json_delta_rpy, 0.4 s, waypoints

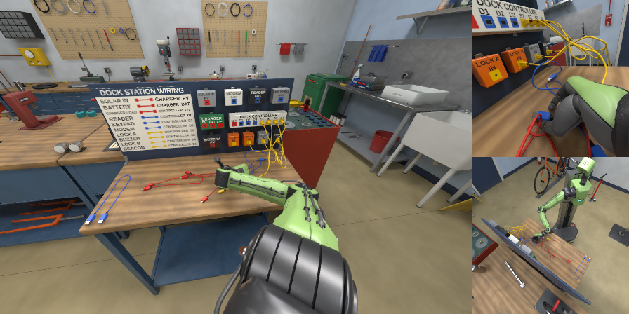R 407 -627 14, 51 -49 -71, -62 -78 9, 14, tips 17 28 124, 15 69 125, 6 44 74, -10 40 66. Base. Head -60 36. Camera 93 -75 556, 41 -70 -58, -86 -50 0

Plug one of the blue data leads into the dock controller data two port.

{"arm": {"position": {"x": 1.5, "y": -2.9, "z": -1.2}, "grip": 0.20, "thumb": {"thumb_x": -3.1, "thumb_y": -5.3, "thumb_z": 0.9}, "index": {"index_x": -0.1, "index_y": -0.5, "index_z": 0.1}, "middle": {"middle_x": -0.1, "middle_y": -0.1, "middle_z": 0.0}, "ring": {"ring_x": 0.0, "ring_y": 0.0, "ring_z": 0.1}}}
